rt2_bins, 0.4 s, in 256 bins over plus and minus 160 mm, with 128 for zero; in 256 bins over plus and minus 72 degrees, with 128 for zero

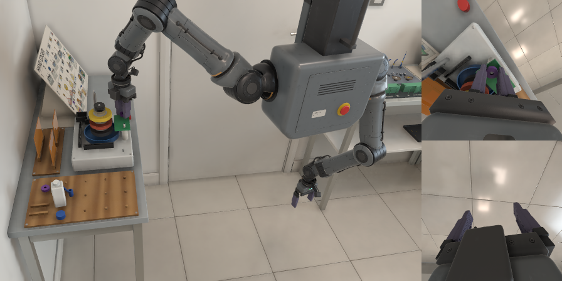R 170 -271 378, 0 0 -100, 11 -99 0, 94. L 363 553 934, 0 0 -100, -84 -55 0, 25. Base. Camera -875 790 1777, 71 -35 -61, -39 -92 8

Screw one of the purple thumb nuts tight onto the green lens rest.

0 128 128 128 128 128 128 0 128 128 128 128 128 58 254 128 128 128
